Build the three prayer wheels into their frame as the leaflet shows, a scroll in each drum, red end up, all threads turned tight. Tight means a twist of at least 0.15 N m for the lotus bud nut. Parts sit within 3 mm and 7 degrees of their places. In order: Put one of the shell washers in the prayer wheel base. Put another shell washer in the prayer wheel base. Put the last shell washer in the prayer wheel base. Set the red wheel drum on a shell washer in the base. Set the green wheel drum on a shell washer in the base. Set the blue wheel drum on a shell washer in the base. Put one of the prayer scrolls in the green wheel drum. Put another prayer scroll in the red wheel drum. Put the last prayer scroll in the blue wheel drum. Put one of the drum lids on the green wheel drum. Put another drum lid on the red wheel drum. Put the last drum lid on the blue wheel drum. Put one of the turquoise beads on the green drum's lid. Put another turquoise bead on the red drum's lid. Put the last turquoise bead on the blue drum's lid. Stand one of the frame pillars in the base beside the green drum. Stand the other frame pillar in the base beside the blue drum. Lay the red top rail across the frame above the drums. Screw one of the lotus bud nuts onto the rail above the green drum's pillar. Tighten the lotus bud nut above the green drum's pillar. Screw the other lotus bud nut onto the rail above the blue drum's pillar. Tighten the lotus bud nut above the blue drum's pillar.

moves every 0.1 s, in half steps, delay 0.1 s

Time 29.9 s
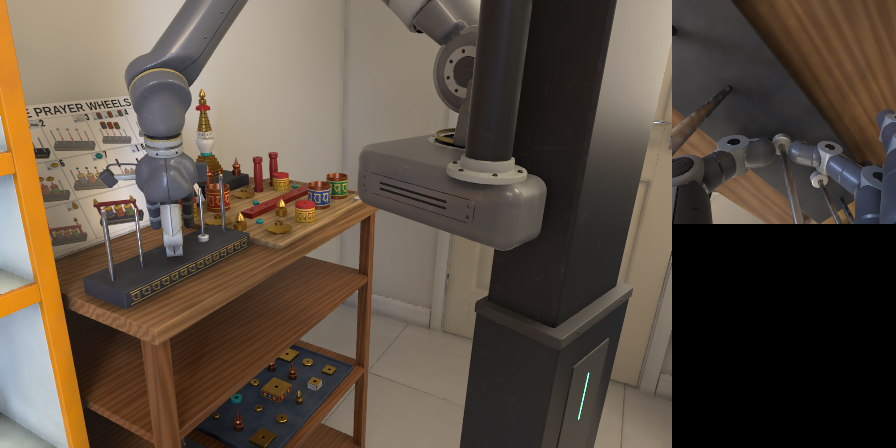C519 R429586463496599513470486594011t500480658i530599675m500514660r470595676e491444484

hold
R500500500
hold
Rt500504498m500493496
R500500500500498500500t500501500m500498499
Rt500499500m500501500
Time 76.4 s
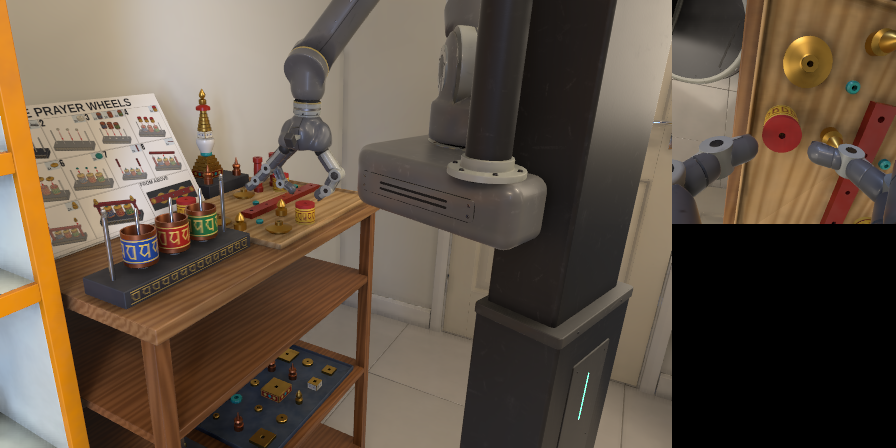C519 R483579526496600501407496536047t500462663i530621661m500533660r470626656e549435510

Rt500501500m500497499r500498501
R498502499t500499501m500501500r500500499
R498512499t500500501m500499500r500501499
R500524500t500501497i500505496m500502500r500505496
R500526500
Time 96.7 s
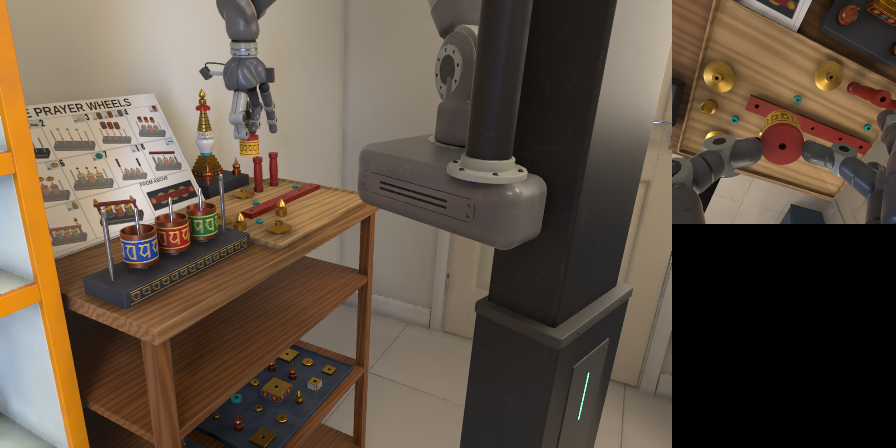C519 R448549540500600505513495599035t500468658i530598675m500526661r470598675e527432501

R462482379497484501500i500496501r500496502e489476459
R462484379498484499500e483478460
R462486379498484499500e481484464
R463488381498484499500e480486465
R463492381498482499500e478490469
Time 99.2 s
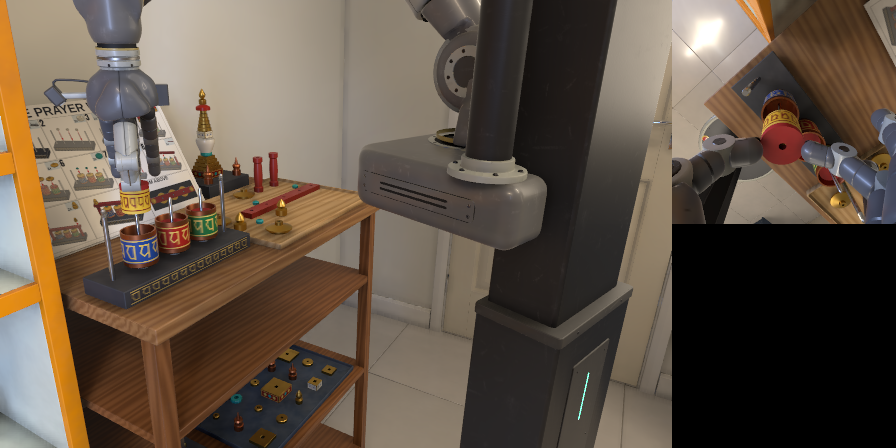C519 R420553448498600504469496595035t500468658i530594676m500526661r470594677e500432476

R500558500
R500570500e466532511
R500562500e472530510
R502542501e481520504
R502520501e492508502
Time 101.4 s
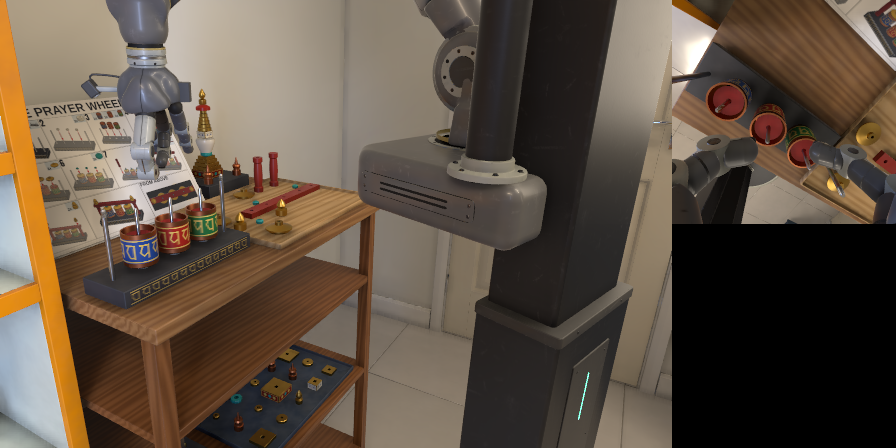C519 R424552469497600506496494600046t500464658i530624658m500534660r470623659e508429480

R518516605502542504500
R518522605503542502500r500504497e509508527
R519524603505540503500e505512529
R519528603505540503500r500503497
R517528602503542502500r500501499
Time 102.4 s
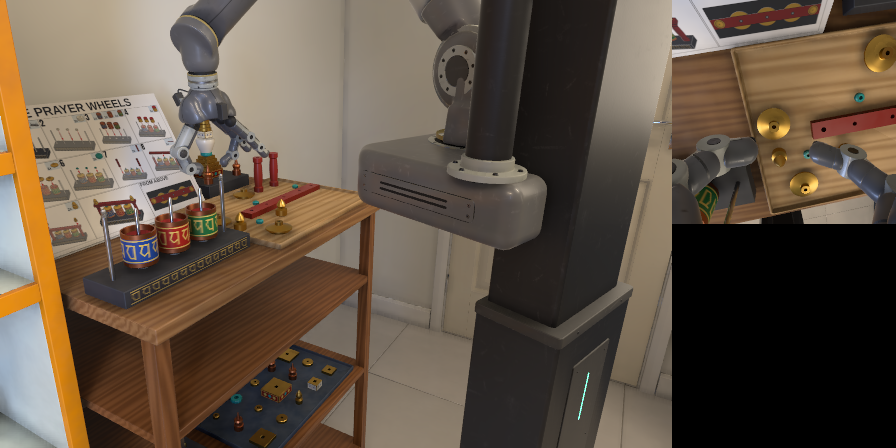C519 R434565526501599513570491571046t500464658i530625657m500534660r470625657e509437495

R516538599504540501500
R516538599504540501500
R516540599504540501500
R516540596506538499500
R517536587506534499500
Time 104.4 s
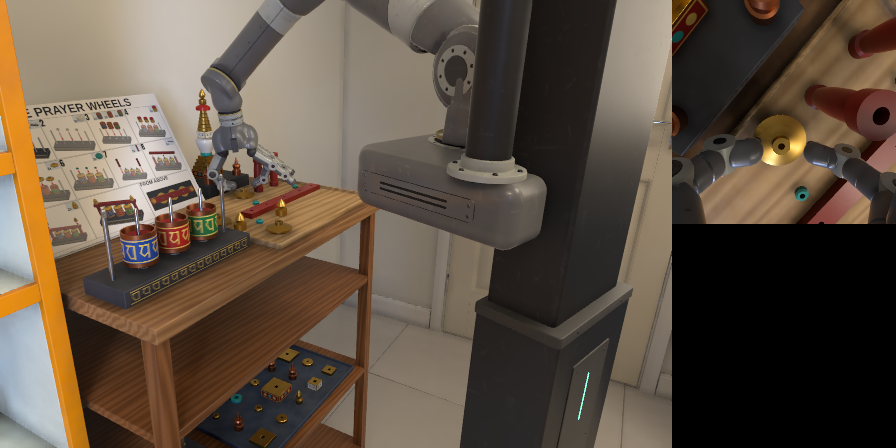C519 R442590573511598516598487514033t500471658i530625657m500527660r470624657e500465514

R500500500t500500499r500500501
Rt500502499i500499501m500496498r500496503
Rt500503500i500501499m500495500r500499501
Rt500504500i500501499r500501499
Rt500504500m500496501
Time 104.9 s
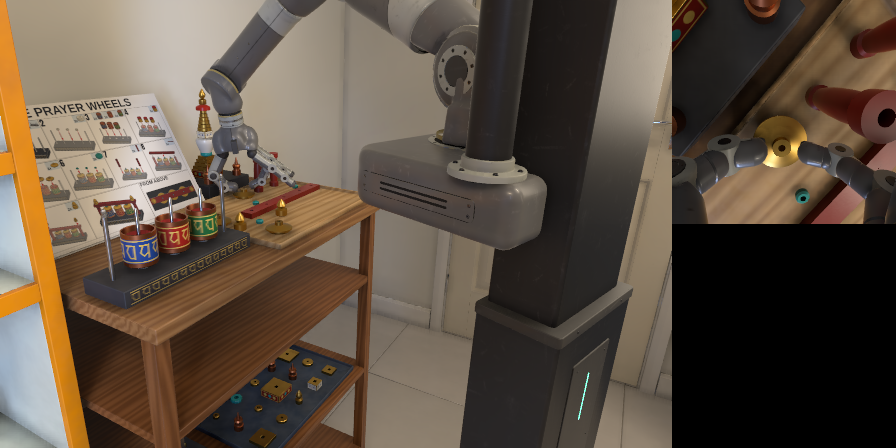C519 R442590573510598516598487514024t500474658i530624658m500521659r470624658e500465514

Rt500504500m500495500
Rt500504500m500495500
Rt500504500m500495500
Rt500504500m500495500
Rt500504500m500495500
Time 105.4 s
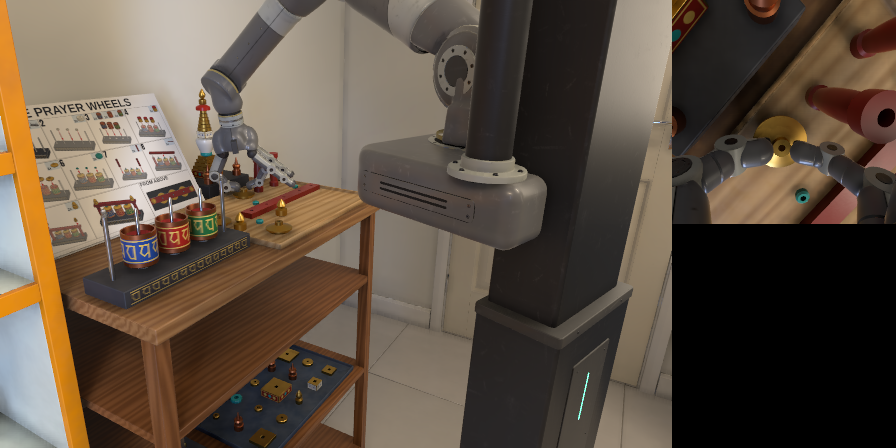C519 R442590573510598516598487514012t500479658i530623658m500514660r470622659e500465514

Rt500504500m500499500
Rt500501498i500501499m500497498r500502498
Rt500502497i500498502m500494496r500499501
Rt500503497i500493505m500491495r500494505
R500498500i500491507r500491507
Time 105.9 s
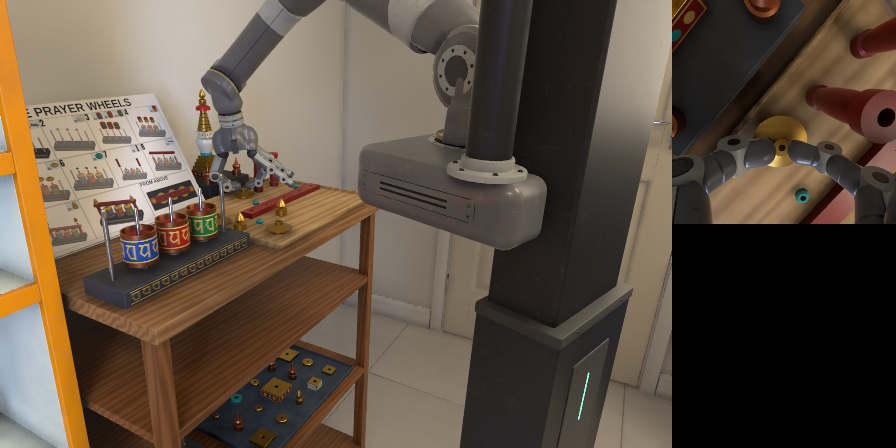C519 R442590573510598516598487514010t500480658i530622660m500513660r470621660e500465514

R500488500t500505498i500491507r500491507
R499474497i500495504r500492506
R499450483i500498501m500492496r500492505
R499430466
R497418438e518430462
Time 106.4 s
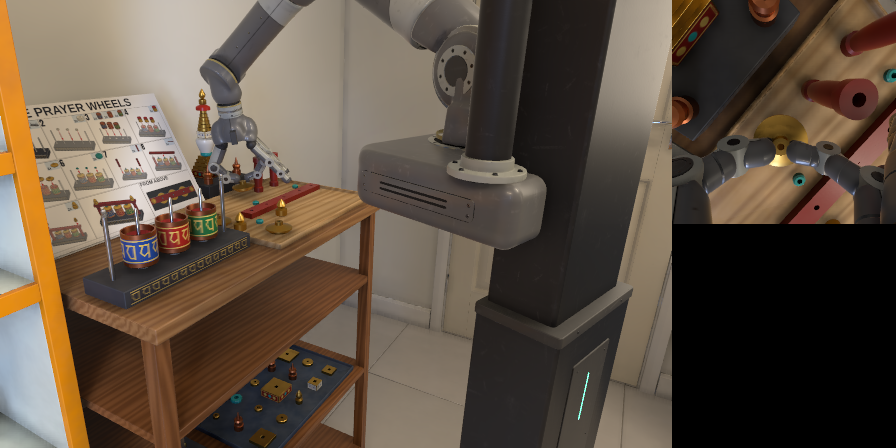C519 R441579569510598516598488514009t500480658i530608670m500512660r470607671e502457510

R497420412i500496503r500494503e520424451
R497428395i500494504r500493504e517426442
R495438387i500495503r500493504e514434438
R494446384498502499500i500501499r500495503e513442439
R494452381i500501499e513448439
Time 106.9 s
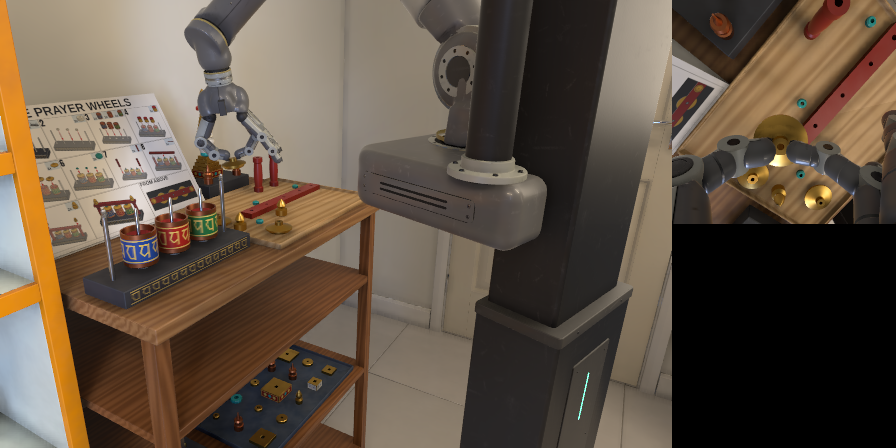C519 R441562544510598516598488514009t500480658i530603673m500512660r470600675e506441497

R495456380i500499500e512454441
R496462378
R495466375i500496502
R495470375499502497500i500495502r500500499
R495478372
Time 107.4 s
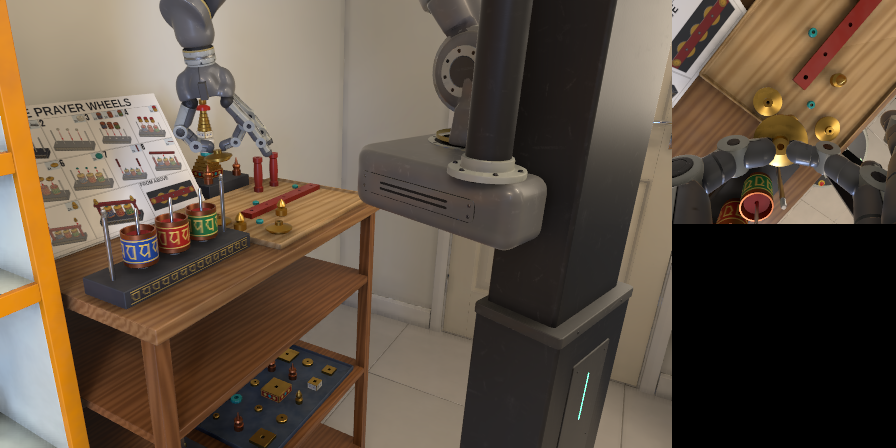C519 R439550507510598516598488513009t500480658i530601674m500512660r470597676e511426477

R494486374i500496502r500499500
R495498387i500496502r500497501
R496510407e491498480
R498520441
R499522473
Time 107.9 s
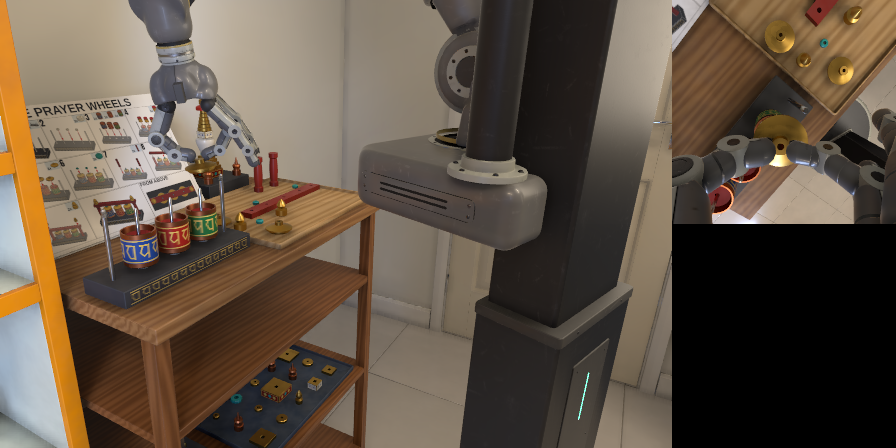C519 R438551480511598517598487513009t500480658i530595676m500512660r470594676e510423468

R499516490
hold
hold
hold
R501508498499500502500
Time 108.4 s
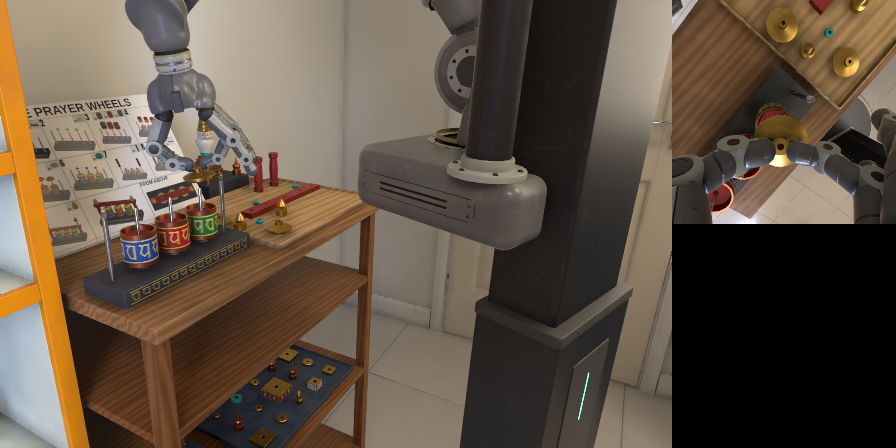C519 R438553479511598516598487513009t500480658i530595676m500512660r470594676e508424468

R502518497501500503500
R504522498
R501520498
R500522500
R502526501
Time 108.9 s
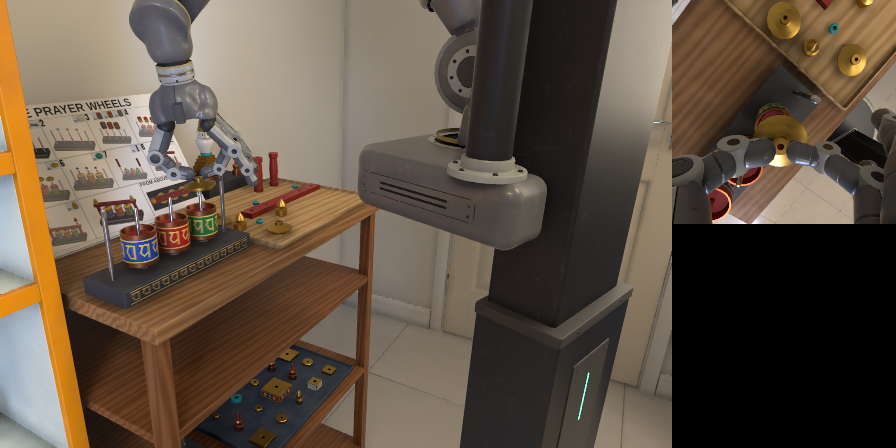C519 R438558478510598516598488513009t500480658i530595676m500512660r470594676e506426469

R503534499
R503540499
R502534501e480512494
R500522500e486506488
R501510498
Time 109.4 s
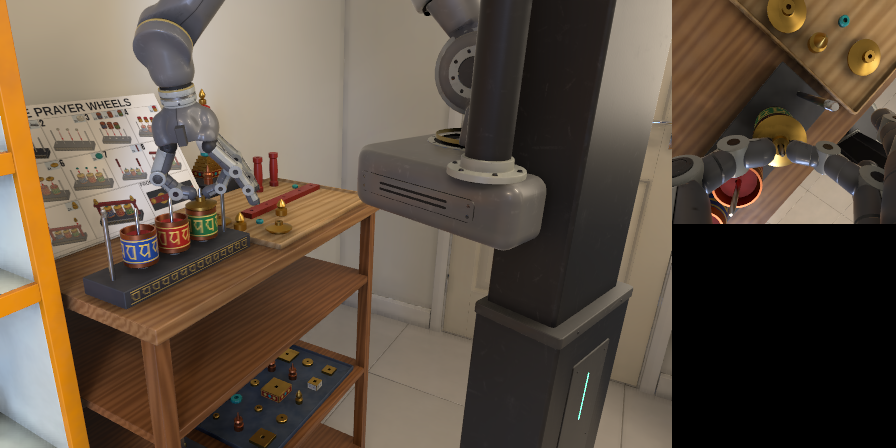C519 R438567478510598516598488513009t500480658i530595676m500512660r470594676e501429468

R502502501
hold
hold
Rt500504498m500494496
R500502500500498500500t500501500m500498499e499498490
R500502500500496500500t500499500m500501500e498496484
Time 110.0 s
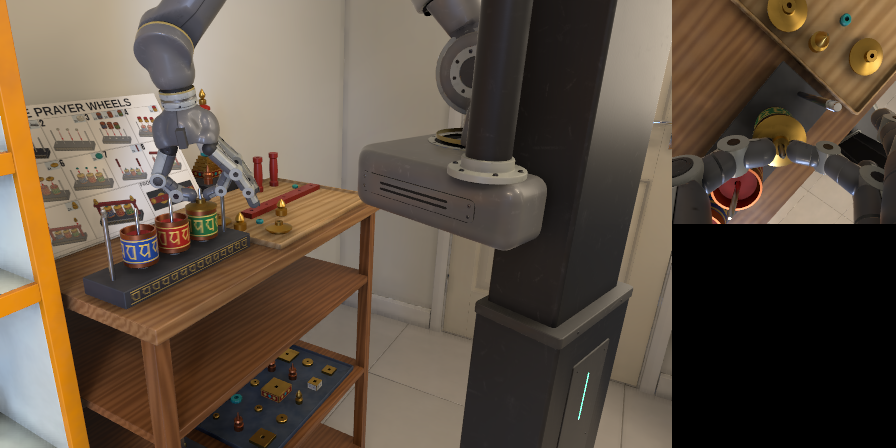C519 R438567478510598516598488513009t500480658i530595676m500513660r470594676e501429467

R500498500500496500500t500497500m500502500e500496488
R500486500t500496500m500504500
R502472501t500493500i500507497m500509500r500507497
R502450501t500495500i500517491m500509500r500516491
R503432502t500498500i500517490r500517491
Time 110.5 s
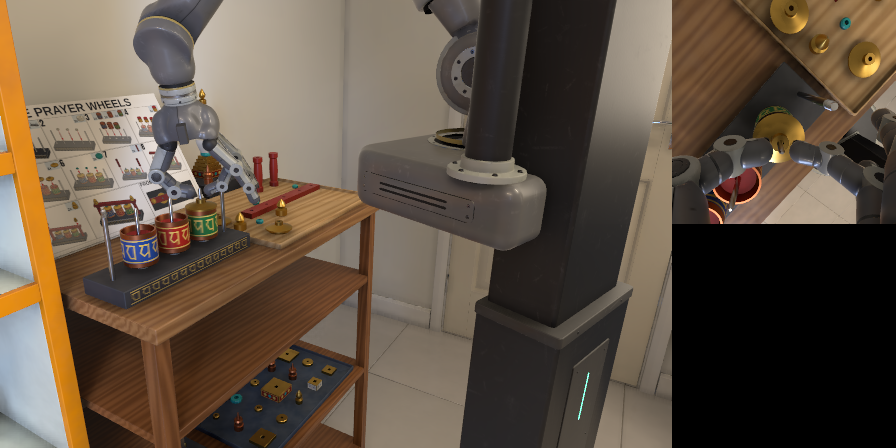C519 R439563478509598516598488515020t500475658i530598675m500518660r470598675e504426465

R515430517497494501500i500515490r500516490
R535440535494488501500i500512491r500514490
R557460556493480500500i500512491r500512491
R571482570491474499500i500509493r500509493
R577506576488474500500
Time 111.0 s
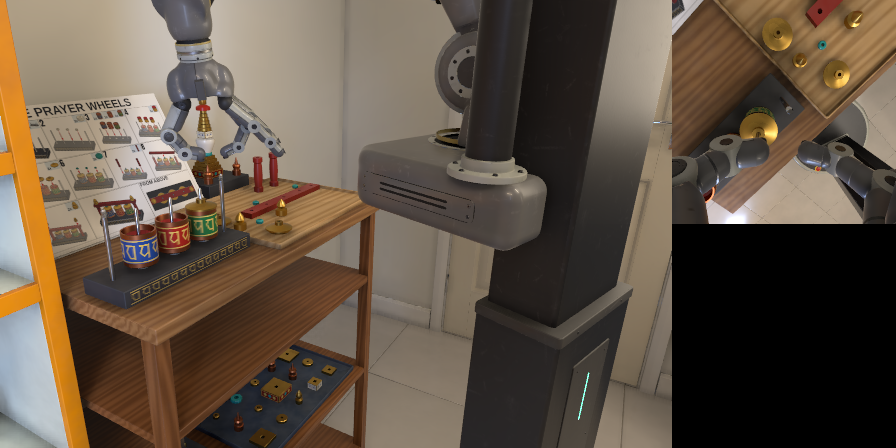C519 R448548488506599513596490527025t500474658i530621660m500523661r470622659e521418464

R575526575488474500500i500502498
R569550569489476498500
R562570562492478497500
R549588549494482498500i500503497e481528566
R536598536497488498500e469536570
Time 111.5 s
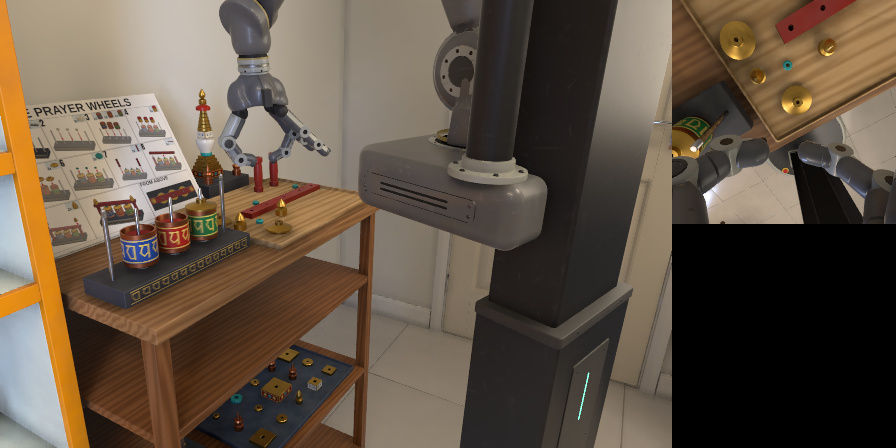C519 R465558505505600506587493548025t500474658i530622659m500523661r470624657e525419472

R521598519498494499500
R507586507500496500500
R502560501
R501536498
R501516498
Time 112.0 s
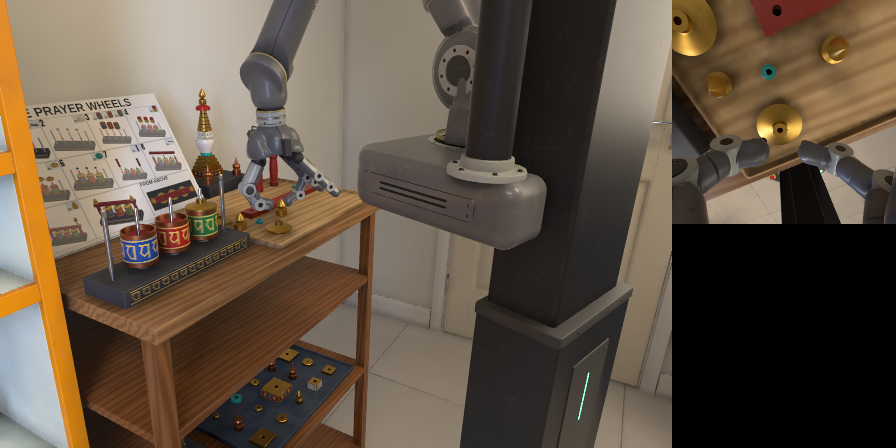C519 R471583510506600503584493554025t500474658i530622659m500523661r470624657e513430487

hold
hold
hold
R500514500
R497528501
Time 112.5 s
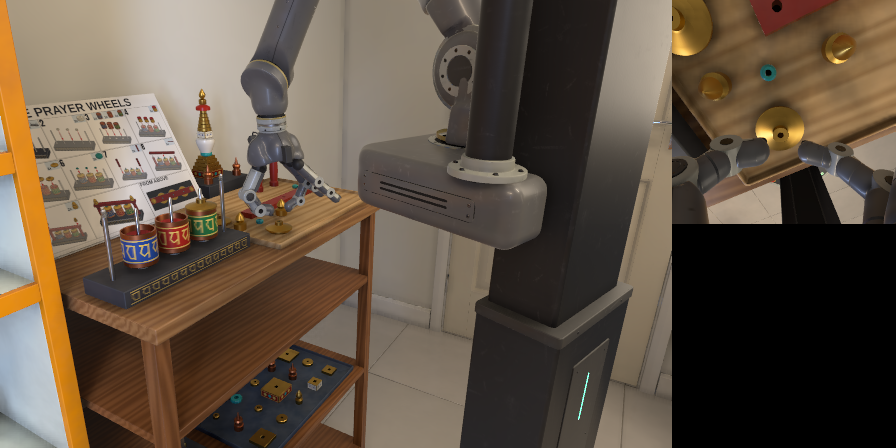C519 R471584510506600504584493554025t500474658i530622659m500523661r470624657e512430488

R497530501
R500522500
hold
R500502500
hold
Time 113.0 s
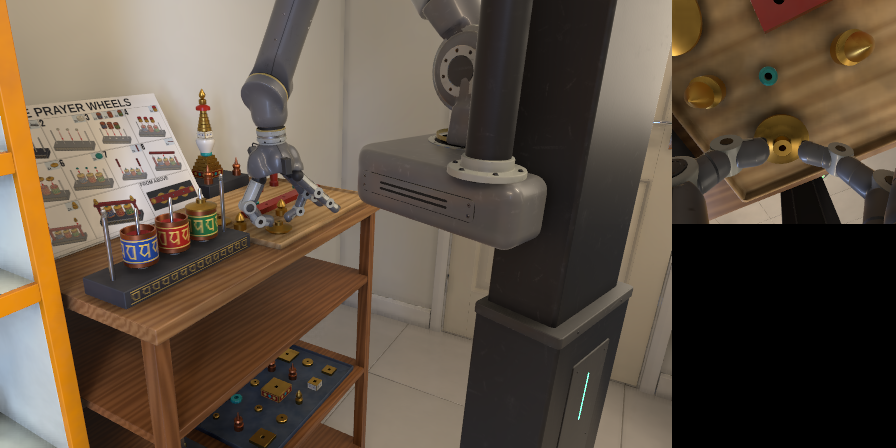C519 R471590510506600504584493554025t500474658i530622659m500523661r470624657e509433489

hold
Rt500504500i500502498m500495500
Rt500505500
Rm500494500
Rt500504500i500503497m500494500
Rt500503500m500494500
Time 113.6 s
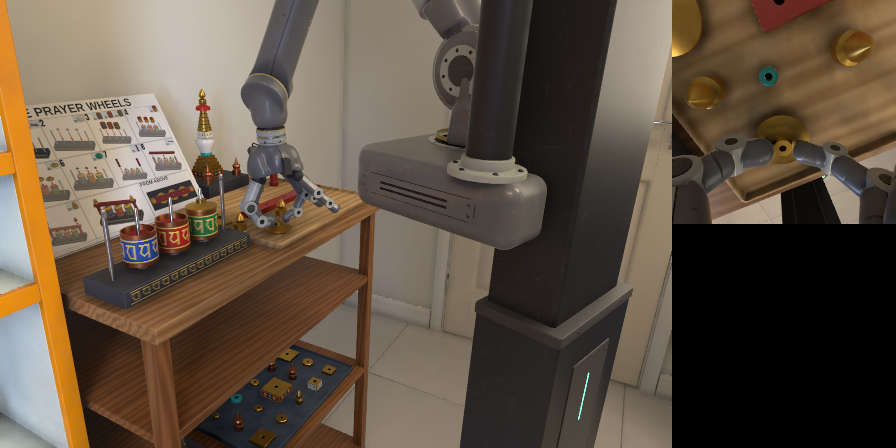C519 R471590510506600504584493554015t500479658i530621660m500517661r470624657e509433489

Rt500503500m500494500
Rt500499500m500498499
Rt500501498i500502498m500496497r500499501
R501500498t500502498i500499500m500495496r500496503
R501490498t500504498i500498502m500495497r500494505
R501474496i500498502r500494505
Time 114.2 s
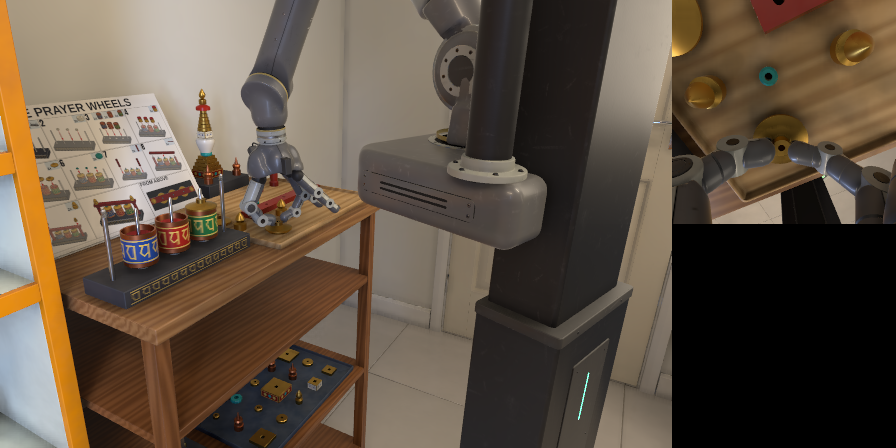C519 R471590510506600504584493554010t500480658i530618663m500514659r470622660e509433489

R499454476i500499501m500495498r500492506
R497438450t500504498i500497502m500494498r500492506
R488430423500502500500t500505497i500495503m500493497r500492506
R477428406498504499500i500495504m500492497r500492505e533458435
R464432402498512499500t500506497i500492505r500492505e525468440
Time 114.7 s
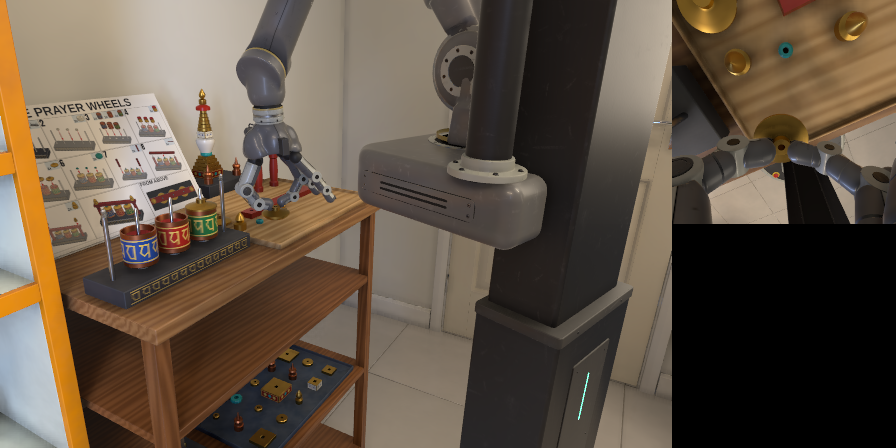C519 R469574497505600504584493553010t500480658i530612667m500514660r470611668e518422475

R449438410498522499500i500492505r500494504e511480447
R435444417498528499500i500494504m500492496r500493504e496490459
R422448425498530499500i500494503e483500472
R408454435498530499500r500497501e469508482
R401460443500526500500i500497501r500497501e457516489
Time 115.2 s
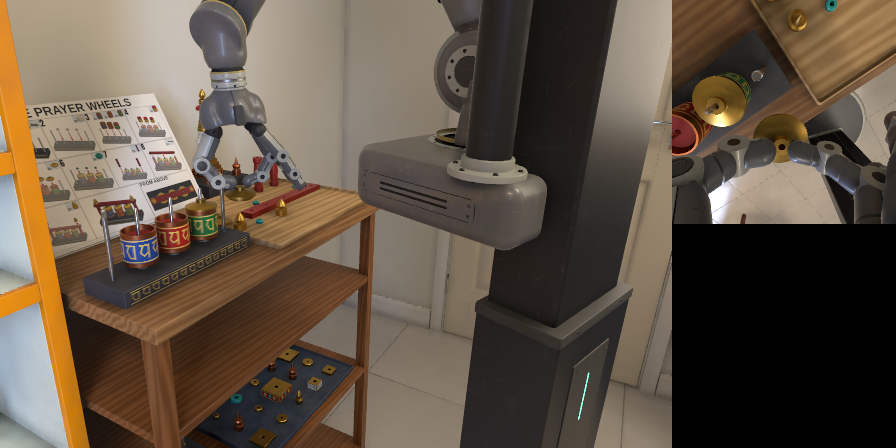C519 R452558474507600503594493532010t500480658i530603673m500514661r470601674e516420464

R403470451500516500500i500496502r500497501
R414482460i500495502r500496502
R438496474499502502500r500496502
R464504486
R484504495i500498501
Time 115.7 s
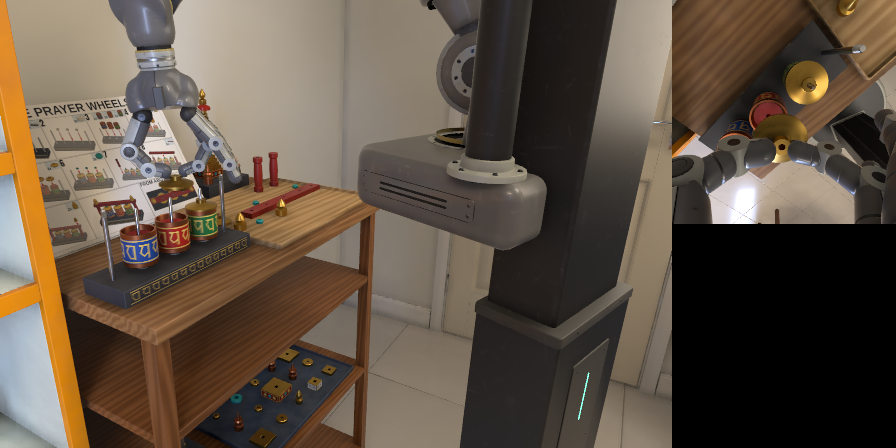C519 R431553463508600502597492522010t500480658i530597675m500514661r470596676e505425463

hold
hold
hold
R502508501497500501500
R501518498496500499500
